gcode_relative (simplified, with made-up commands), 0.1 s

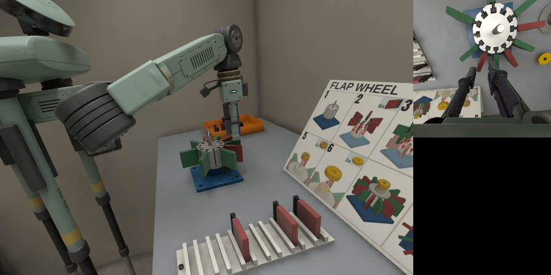R 643 -150 159, 0 0 -100, 15 99 0, 25. Base. Camera 464 -685 349, 16 93 -34, 97 -22 -14

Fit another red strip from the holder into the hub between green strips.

G91 G1 X-9.6 Y-26.6 Z-0.1 A0.1 B0.0 C-7.4 S25.1
